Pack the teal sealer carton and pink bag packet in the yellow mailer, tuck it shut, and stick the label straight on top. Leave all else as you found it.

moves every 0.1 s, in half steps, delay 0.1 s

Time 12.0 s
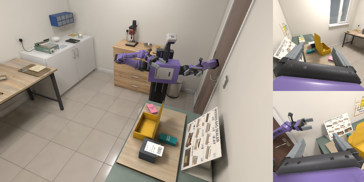C537 R567655555577514437436505423094e465683637 L621659525431507428431524568094e716675623

hold
R500498500 L500496500
R500490500e500490500 L500490500e500490500
R500478500e500478500 L500478500e500478500
R500464500e500464500 L500466500e500464500
R501454501e500454500 L500454503e500454500
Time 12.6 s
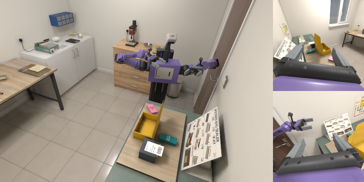C537 R567654555577514437436505423094e465682637 L621657525431507428431524568094e716674623

R501442501e501446499 L501442501e500448500
R500436500e501442499 L500434500e499444499
R500438500e501442499 L500436500e499444499
R500440500e500444500 L500440500e499444499
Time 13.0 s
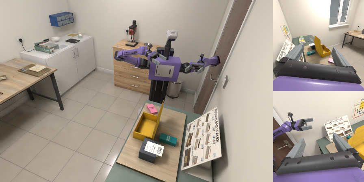C537 R567645555577514437436505423094e466674637 L621648525431507428431524568094e716666623

R500442500e500444500 L500444500e500444500
R500442500e500444500 L500444500e500444500
R500446500e499446501 L500446500e500444500
R499446501e499446501 L500446500e500444500
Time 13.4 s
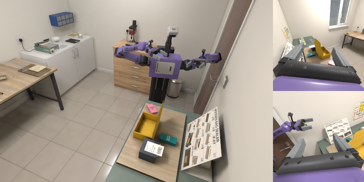C537 R567635555577514437436505423094e466664637 L621639525431507428431524568094e716657623

R499444501e499444501 L500444500e500444500
R500442500e500444500 L500442500e500444500
R500444500e500444500 L500444500e500446500
R500446500e500446500 L500444500e500446500
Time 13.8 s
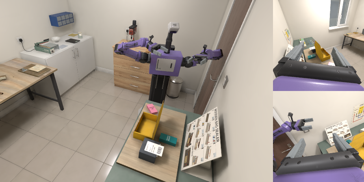C537 R567626556577514437436505423094e466655637 L621629525431507428431524568094e716648623

R500448500e500446500 L500448500e500446500
R500448500e500446500 L500448500e500446500
R500448500e500446500 L500448500e500446500
R500444500e500446500 L500444500e500446500
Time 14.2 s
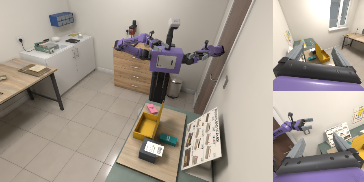C537 R567617555577514437436505423094e466646637 L621621525431507428431524568094e716639623

R500446500e500446500 L500446500e500446500
R500446500e500446500 L500446500e500446500
R500448500e500448500 L500448500e501446501
R500448500e500448500 L500448500e501446501
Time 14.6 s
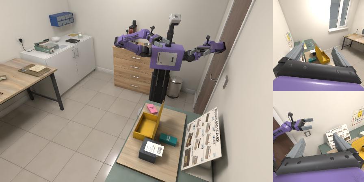C537 R567608555577514437436505423094e466637637 L621612525431507428431524568094e716630623

R500450500e499448501 L500450500e501448501
R500456500e497450503 L500456500e501448501
R500466500e497460503 L500466500e501458501
R500478500e499474501 L501478501e501472501
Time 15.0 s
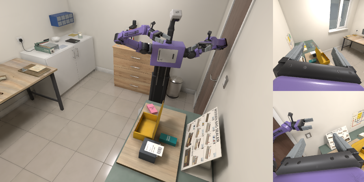C537 R567600555577514437436505423094e466629637 L621603525431507428431524568094e716621623

hold
hold
hold
B500500499
B500500489
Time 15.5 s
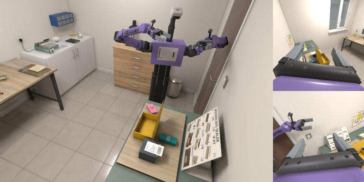C537 R567597555577514437436505423094e465626637 L621601525431507428431524568094e716618623

B500500472
R496498501 L497500500 B500500452
L492500500 B500500439
B500500434
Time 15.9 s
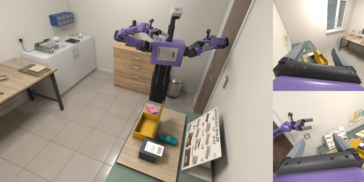C537 R561597557572514433431505427094e464626645 L613601524426507433436524573094e713618616

L493498501 B500500439
B500500452
L506498500 B500500472
R507500499 B504500487
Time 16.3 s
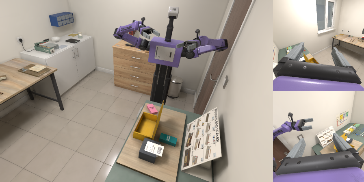C537 R542597565560514422420505440094e463626667 L587601523416507446449524582094e703617597

R507500499 L507500499 B514500486
B529499471
B544498453
B556497442
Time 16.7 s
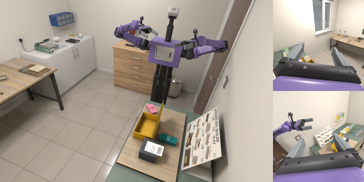C537 R537596565556514418417504444094e461626670 L581600521414506450453524585094e698617586

L483506486 B563497436
B564496434
B560497437
R503496509 B551497447
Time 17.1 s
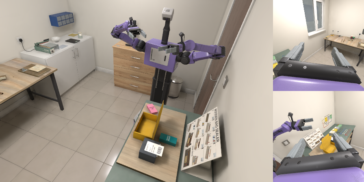C537 R509597552541515410409506459094e455626671 L545601501406507465468524592094e673617549

L506494511 B539498461
B523499476
hold
R513496507 L514494506
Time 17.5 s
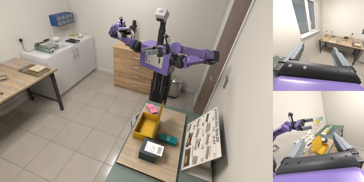C537 R489598548530514406405506470094e450626672 L518601493403508477480524595094e652617524

R515494507
hold
hold
hold
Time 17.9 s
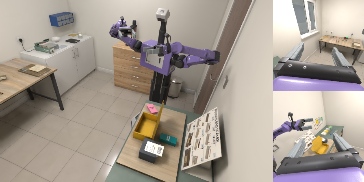C537 R492597549530514406405505470094e450626672 L521600494403507477479524595094e653617525

hold
hold
hold
hold
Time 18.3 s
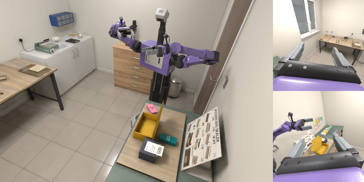C537 R490597548530514406405505470094e450626672 L520601493403507477479524595094e653617524

hold
hold
R500506500507502507500 L496500496511500503500
R507510504515504516500 L499496493523500506500e496514487
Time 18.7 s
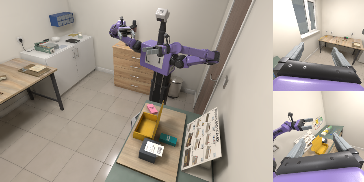C537 R491597548530514406405505470094e450626672 L520601493403507477479524595094e653617524

R513520507528510531500 L499494484544500513500e490524476
R514528511540516544496 L498492475565500521500e488534467
R511540520553524560500e536420471 L493490465586500528500e483536466
R507548530563530573500e540414455 L493488459601500532500e481530469
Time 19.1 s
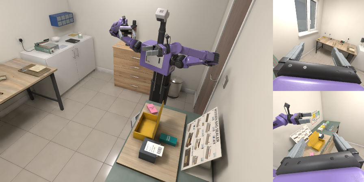C537 R492600549523530407403496474091e452620670 L519600492403506478479504598094e651620521

R499554540564536583500e543416441 L494484456608500534500e482520476
R494552545562542590496e549416433 L494482453613502535497e485508484
R488552548555546594500e555420430 L495480452613502538500
R487550546547548594497e565422429 L496482448611502540500
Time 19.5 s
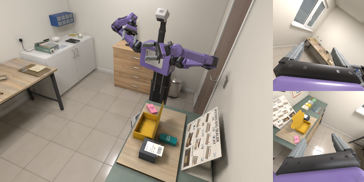C537 R492608555487563423409461484086e458607662 L518598485402501481483445582091e648624517

R495556538537552584500e570428423 L499480445610502541500
R510566524527552568497e575434410 L502480442611502542500
R533586499518546538500e565452395 L505478439610502544500
R554606472511534503497 L505478436610502547500
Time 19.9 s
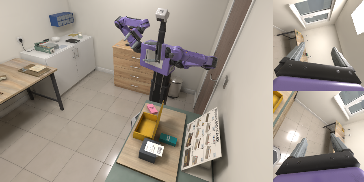C537 R491617562438560450434425493080e469595650 L518594476403491480502405531091e646624516

R571628442510516462500 L507480435607502549500
R582642420511498431500 L507480432607500552497
R582654403514478408500 L509482429605498554500
R581656399514464400497 L511484428604496555500
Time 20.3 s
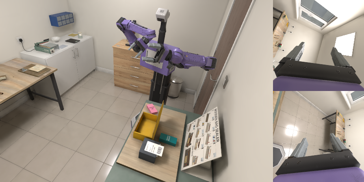C537 R502636554437568463427432497077e472595629 L519591465406480472528409470091e644625514

R571646406513458401500 L516488428601492558500
R559626420507460412500 L522492428600488559500
R545596440502468431500 L529500430598482561500
R530566459499478450500 L535508433598478561496
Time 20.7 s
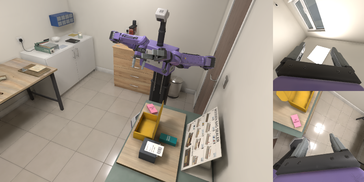C537 R514660539489592462405479476074e457622614 L521589453415474454553454429088e642622514

R517536478498488472500 L540518438597472562500e487476507
R507516490497494486500 L545528445594468562500
L550542454593462563500
L556552463591458562500
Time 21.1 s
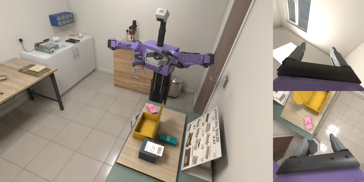C537 R518669533513592462405499467074e453635613 L527591442432479430568518429084e640618515

L561558474588454565500
L564562482584452566496
L564564491580448570500
L565568495574446573500
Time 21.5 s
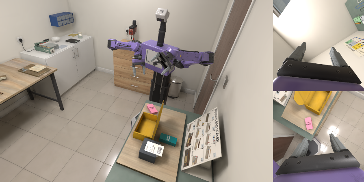C537 R518669533513591461406500467074e452636613 L537600437456501410564570469080e638616516

L564568499570444577500
L562570501564442580500
L558570502558440583500
L555570502555436583497e489510489
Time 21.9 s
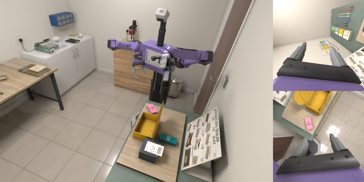C537 R518669533513591461406500467074e452636613 L547611436479526406529594519080e636614516

L551570503550432583500
L551572503548428581497
L548576503544424580500
L548576503541422580500
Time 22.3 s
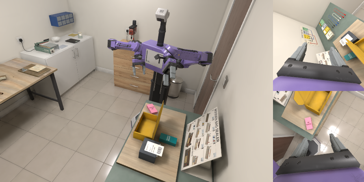C537 R518669533513591461406500467074e452636613 L556623436496549413472583548076e634616514

L547578505537418575500
L545578506537414573500
L544578508534410567497
L542580509535406564500
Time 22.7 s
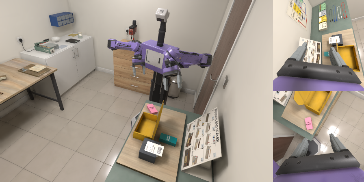C537 R518669533513591461406500467074e452636613 L564636437507568427421548538076e633619512

L541580510532402558500
L542578512530400554500
L542578515528396548500
L542576518528394543500
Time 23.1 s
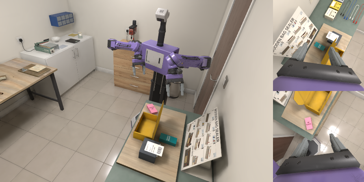C537 R518669533513591461406500467074e452636613 L571649438514584448401513493073e632623510

L539574520526390539497
L536568523525396531500
L525548517518424521500
hold
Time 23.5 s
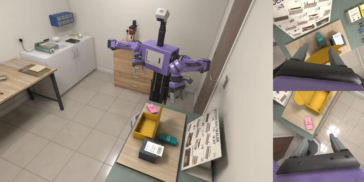C537 R518669533513591461406500467074e452636613 L577661441517595473422496438070e632627508

hold
hold
L499498501501500499500
hold
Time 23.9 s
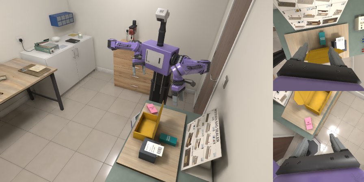C537 R518669533513591461406500467074e452636613 L579664443517597480435496424070e632628507

hold
hold
hold
hold
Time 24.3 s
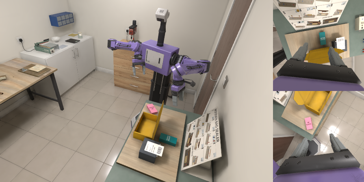C537 R518669533513591461406500467074e452636613 L579664443518597481435497424070e631628507

L510514507506474506500
L515528513510450510500
L520534514514440511500
L514528511511452509500
L508516506507472504500
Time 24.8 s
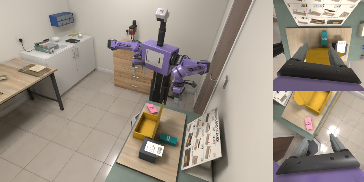C537 R518669533513591461406500467074e452636613 L581668444517598488451498413070e632630507

hold
hold
hold
hold
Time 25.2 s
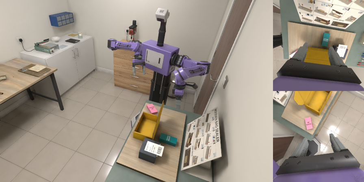C537 R518669533513591461406500467074e452636613 L582670445516598493463500407070e632631507

hold
R507510496 L500512497
R513524490 L497526491
R527548479 L495554483
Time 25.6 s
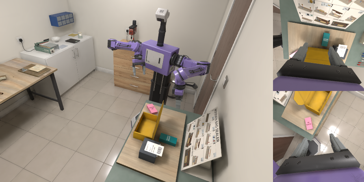C537 R518670533513591461406500467074e452636613 L582670445516598493462500407070e632631506

R539568468 L493580473
R551590458 L491608465
R561606451e538554438 L489626457e476558481
R567616449500498500500 L488636456
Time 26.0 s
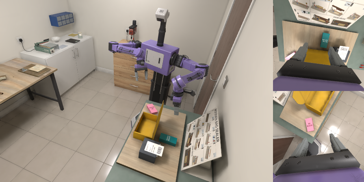C537 R524681528513591462406500467074e455640607 L581684440516598494462500407070e630635505

R569620447 L488638456500498500500
R569620447 L488638456
R567620449 L486636457499498501500
R570620449 L488626459
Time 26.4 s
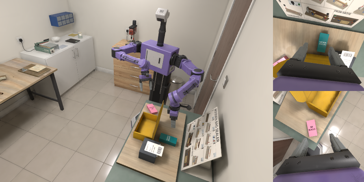C537 R535701519514592462406500466074e463649596 L579706433517598494463501407070e623645502

R567618449 L488612464
R563608453 L492586472
R554594458 L493560482
R543572469 L497532489
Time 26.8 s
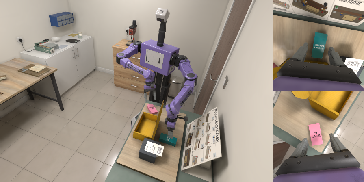C537 R546720510514592462406500466074e475659588 L577724427516599494464500407070e614654500

R530550479
R516526487
R506512494
hold
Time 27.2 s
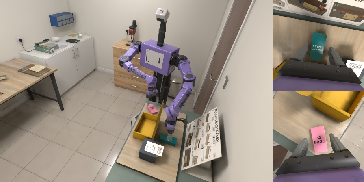C537 R551728507514591462406500466074e482665584 L577727426516599494463500407070e611657500

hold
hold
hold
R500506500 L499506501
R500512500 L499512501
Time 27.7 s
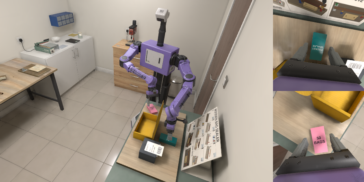C537 R551728507514591462406500466074e483665584 L577727426516599494463500407070e611657500

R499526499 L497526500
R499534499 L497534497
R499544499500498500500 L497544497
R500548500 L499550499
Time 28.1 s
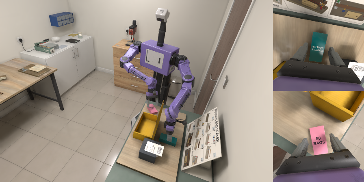C537 R551732506514591462406500466074e483667584 L576731426516599494463500407070e609659500

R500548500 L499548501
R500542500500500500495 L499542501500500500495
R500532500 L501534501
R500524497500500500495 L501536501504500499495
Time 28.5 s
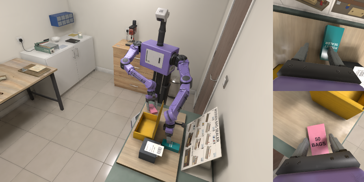C537 R551740507514591462406500465069e485671585 L576736426515599492464498407065e607662501

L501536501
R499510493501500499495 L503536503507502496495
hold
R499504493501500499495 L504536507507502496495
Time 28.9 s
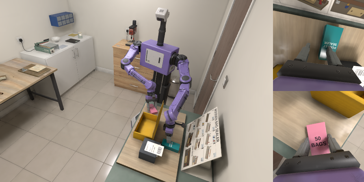C537 R551742507514591462406500465059e485673585 L575736425514599490464496407056e606663501

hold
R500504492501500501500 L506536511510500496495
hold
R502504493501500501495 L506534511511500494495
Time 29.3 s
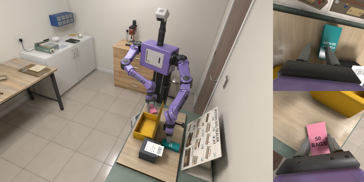C537 R551742507514591462406500465057e485673585 L575737425513599489464495407050e607663501

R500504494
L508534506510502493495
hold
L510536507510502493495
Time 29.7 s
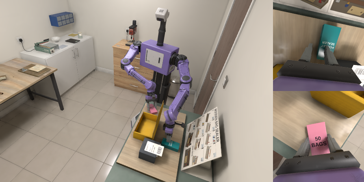C537 R551742507514591462406500465057e485673585 L575736425513599490464496407042e607663501

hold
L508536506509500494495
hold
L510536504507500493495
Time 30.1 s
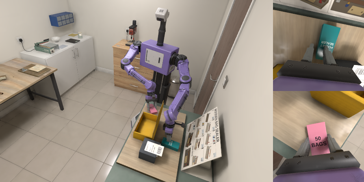C537 R551742507514591462406500465057e485673585 L575736426513599491464496407034e606663501

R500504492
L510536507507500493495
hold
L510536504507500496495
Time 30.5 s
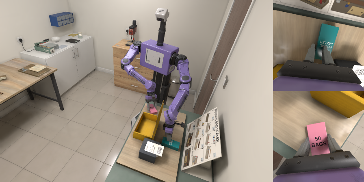C537 R551742507514591462406500465057e485673585 L575736426514599491464496407026e606663501

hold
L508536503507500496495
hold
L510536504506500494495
